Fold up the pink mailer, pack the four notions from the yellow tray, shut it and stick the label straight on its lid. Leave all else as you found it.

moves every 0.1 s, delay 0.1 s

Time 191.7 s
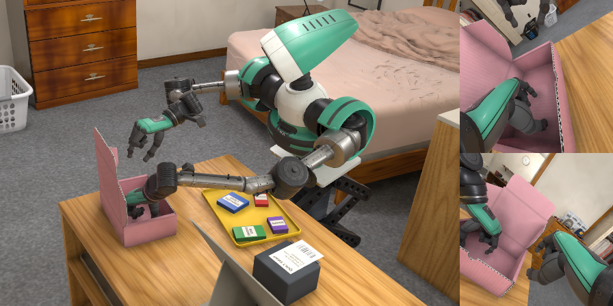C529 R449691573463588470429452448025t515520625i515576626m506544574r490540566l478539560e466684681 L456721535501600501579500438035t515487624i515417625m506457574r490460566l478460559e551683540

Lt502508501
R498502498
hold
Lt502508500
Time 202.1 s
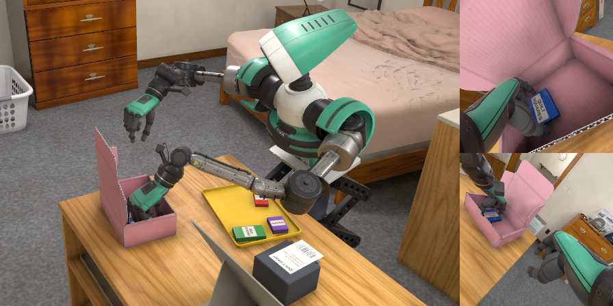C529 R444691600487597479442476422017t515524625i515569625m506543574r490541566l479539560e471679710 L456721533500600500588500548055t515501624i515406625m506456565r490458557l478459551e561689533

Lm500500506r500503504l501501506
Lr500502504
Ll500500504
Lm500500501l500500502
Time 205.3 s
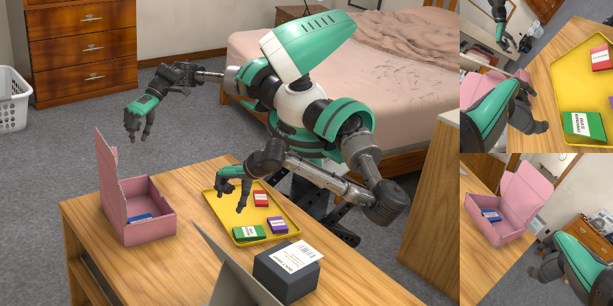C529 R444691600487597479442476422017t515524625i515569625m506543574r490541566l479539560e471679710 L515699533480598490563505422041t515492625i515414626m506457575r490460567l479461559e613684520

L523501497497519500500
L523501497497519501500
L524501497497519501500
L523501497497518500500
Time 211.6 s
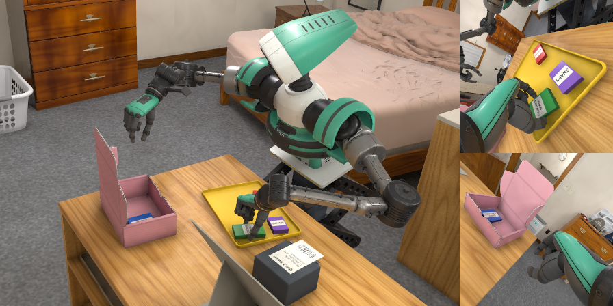C529 R444691600487597479442476422017t515524625i515569625m506543574r490541566l479539560e471679710 L528720531475597494520499402029t515484624i515424626m506456565r491459558l479460553e622686522

Li501515497m500499498r499499498
hold
L500499501
L500485501501499500500r500498499l500499499
L498467501501497500500
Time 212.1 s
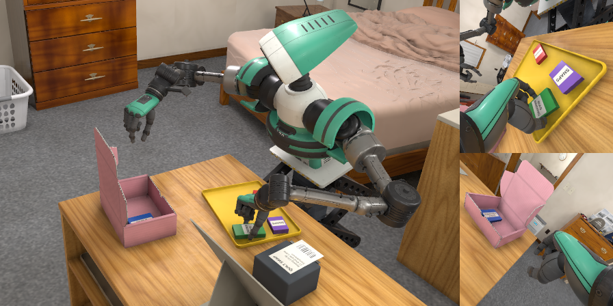C529 R444691600487597479442476422017t515524625i515569625m506543574r490541566l479539560e471679710 L528720531475597494520499402029t515483624i515424625m506455563r490458556l478459551e622686522

L492465500501492499500
L485479502502486499500
L481490502503481499500
L480493502503480499500
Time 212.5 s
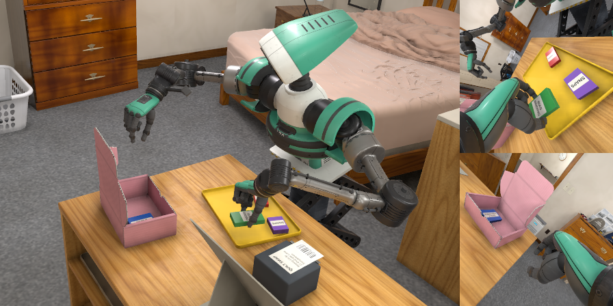C529 R444691600487597479442476422017t515524625i515569625m506543574r490541566l479539560e471679710 L525709532477597494530501405029t515483624i515424625m506455563r490457556l478458550e619686521

L480493502503480499500
L479492503503480499500
L480492502503479499500
L480493502503479499500
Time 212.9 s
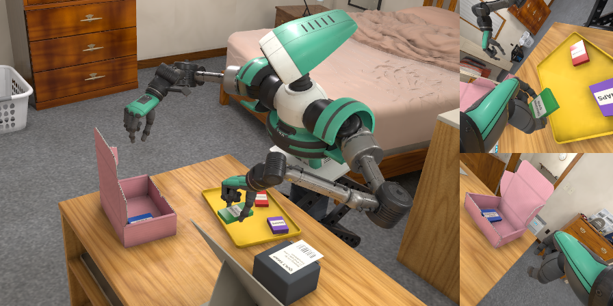C529 R444691600487597480442476422017t515524625i515569625m506543574r490541566l479539560e471679709 L517707533481598492556504417029t515483624i515424625m506455563r490457556l478458550e615686521

L480493502502480499500
L480493502502480499500
L479492502503480499500e488498498
L480493502503479499500
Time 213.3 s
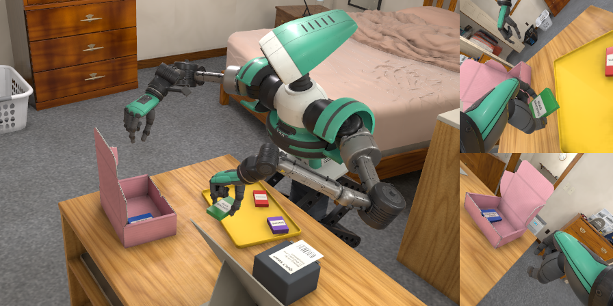C529 R444691600487597480442476422017t515524625i515569625m506543574r490541566l479539560e471679709 L509704534486599491577505437029t515483624i515424625m506455563r490457556l478458550e610687520

L480493502503479499500
L480493503503480499500
L479492502502480499500
L479493502502480499500
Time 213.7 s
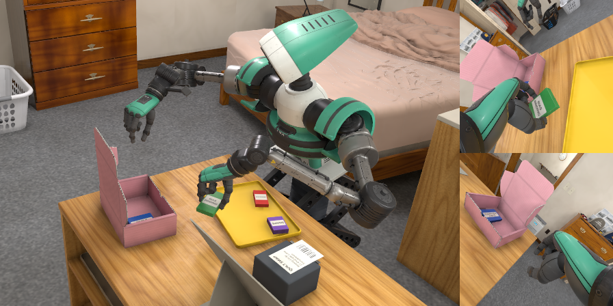C529 R444691600487597480442476422017t515524625i515569625m506543574r490541566l479539560e471679710 L500701535490599492592506462029t515483624i515424625m506455563r490457556l478458550e604686519

L479493502503480499500
L477493503503479499500
L467496508502479499500
L454498514502480499500
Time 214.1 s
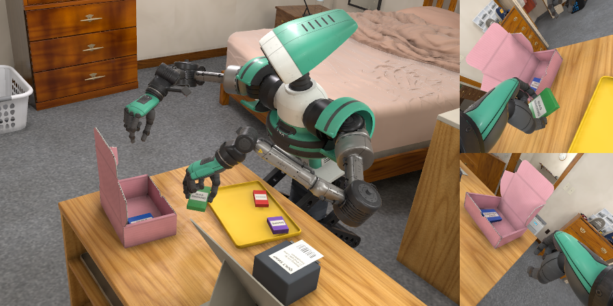C529 R444691600487597480442476422017t515524625i515569625m506543574r490541566l479539560e471679710 L492698536494600494599505490029t515483624i515424625m506455563r490457556l478458550e594686520

L446500517503480499500
L444501518503480499500
L444501518502480499500e443489523
L445500518502480499500e445485528
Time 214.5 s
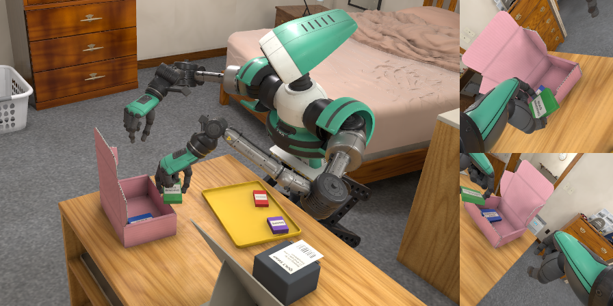C529 R444691600487597480442476422017t515524625i515569625m506543574r490541566l479539560e471679710 L472698543498600497598502519029t515483624i515424625m506455563r490457556l478458550e572684526

L447504517502481500500
L451511516502483500500
L465527512501489500500
L481543506500495500500
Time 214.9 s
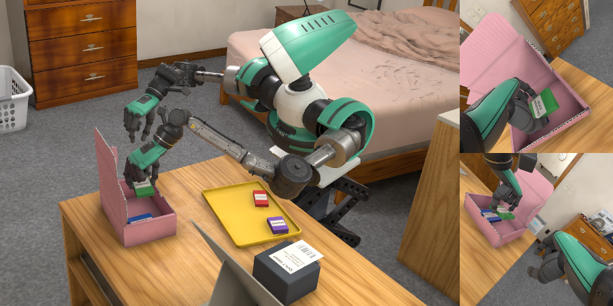C529 R444691600487597479442476422017t515524625i515569625m506543574r490541566l479539560e471679709 L450700550500600501590499544029t515483624i515424625m506455563r490457556l478458550e551679539

L494549501
L499544499t500486498i502514498
L500527500t500494499i501506499
L500512501t500501500i499500500
